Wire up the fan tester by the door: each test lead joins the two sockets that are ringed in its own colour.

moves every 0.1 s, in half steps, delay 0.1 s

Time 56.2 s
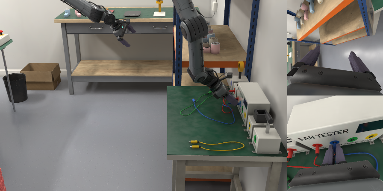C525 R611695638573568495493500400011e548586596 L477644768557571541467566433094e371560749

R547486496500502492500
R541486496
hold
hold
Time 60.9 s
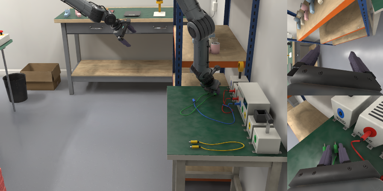C525 R596702689544571555578500437025e557589610 L478644768557571541467566433094e371560749

R500510500
R500504500500500500500
R500504500500500500475
hold
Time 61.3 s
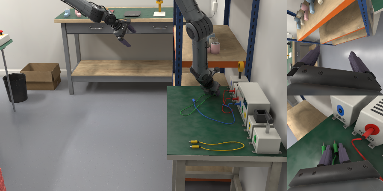C525 R596704689545570555578500437024e555590612 L478644768557571541467566433094e371560749

hold
hold
hold
hold
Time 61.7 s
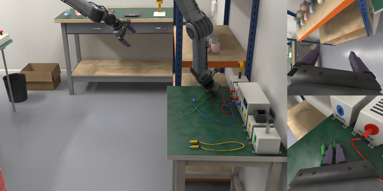C525 R596704689545570555578500437011e555590612 L478644768557571541467566433094e371560749

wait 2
R500494500
R500480500
R502462490500504500500
R503454475500510500500
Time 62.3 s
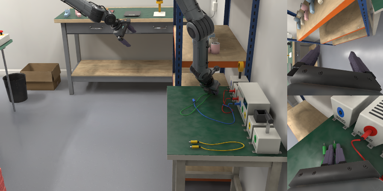C525 R596701689545571555577500437011e556589611 L477644768557571541467566433094e371560749

R501462443500524500500
R502476414500538500500
R501488390500548500500
R503494377501552499500
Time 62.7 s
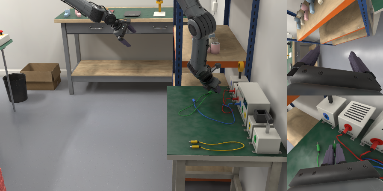C525 R596694674556571543562500421011e555584599 L477644768557571541467566433094e371560749

R500498371501554499500
R500498371500556500500
R500498371499556499500
R503500377499552499500
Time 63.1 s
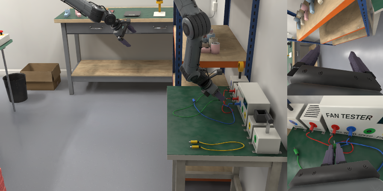C525 R596693645568571517524501403011e548582590 L477644768557571541467566433094e371560749

R509504395500544500500
R521504421500534500500
R530506456500520500500
R534506483
